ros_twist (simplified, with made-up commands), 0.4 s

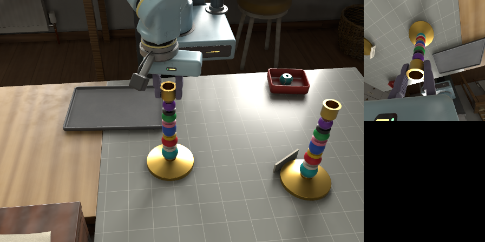R 713 -73 211, 0 0 -100, -21 -98 0, 29. Camera 1293 -91 656, -74 8 -67, 10 100 0

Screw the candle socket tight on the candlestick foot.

twist: {linear: {x: -0.002, y: 0.001, z: 0.000}, angular: {x: 0.00, y: -0.01, z: -0.01}}
gripper: {position: 0.044}
